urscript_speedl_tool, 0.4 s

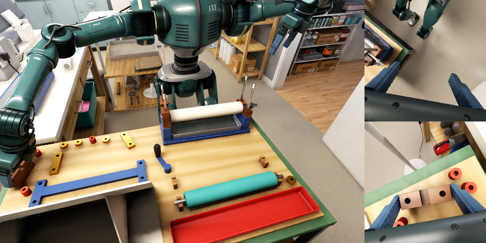R -507 501 356, -42 91 -1, -2 0 100, 92. L 361 271 727, -17 97 19, 75 0 66, 94. Base. Camera 548, 0 66 75, 100 1 0

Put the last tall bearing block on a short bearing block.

speedl(in_tool([0.001, -0.001, -0.007, 0.00, 0.00, 0.00]), a=5) # right
rq_move(82) # right
speedl(in_tool([0.000, 0.000, 0.000, 0.00, 0.00, 0.00]), a=5) # left
rq_move(36) # left
set_base([0.000, 0.000, 0.000])
